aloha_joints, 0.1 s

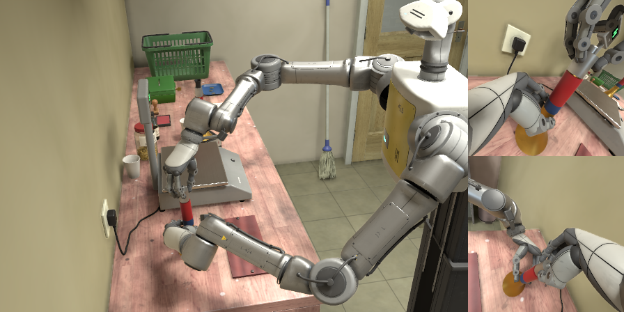R joints 82 36 -78 91 73 -51 26, 721 30 221, -1 -3 -100, 63 78 -2, 19, tips 16 32 134, 26 64 134, 7 70 135, -11 46 60. L joints 37 25 -29 78 85 -44 24, 724 27 89, -21 -87 -46, -97 23 0, 24, tips 15 -26 133, 26 -65 136, 8 -67 135, -11 -65 132. Torso joints 870. Base. Camera 526 1115 941, 4 -87 -49, -100 -2 -4
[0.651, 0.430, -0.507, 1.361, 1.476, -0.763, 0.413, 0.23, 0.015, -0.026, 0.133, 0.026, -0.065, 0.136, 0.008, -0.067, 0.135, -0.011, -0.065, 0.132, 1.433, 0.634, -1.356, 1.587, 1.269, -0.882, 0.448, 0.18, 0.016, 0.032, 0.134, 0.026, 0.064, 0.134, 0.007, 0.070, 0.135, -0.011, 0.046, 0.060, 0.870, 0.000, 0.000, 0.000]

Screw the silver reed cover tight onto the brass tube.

[0.647, 0.429, -0.506, 1.363, 1.472, -0.756, 0.418, 0.09, 0.014, -0.029, 0.132, 0.026, -0.063, 0.135, 0.008, -0.066, 0.134, -0.011, -0.064, 0.132, 1.433, 0.634, -1.357, 1.585, 1.265, -0.885, 0.458, 0.05, 0.016, 0.034, 0.134, 0.026, 0.064, 0.133, 0.008, 0.068, 0.135, -0.011, 0.046, 0.061, 0.870, 0.000, 0.000, 0.000]
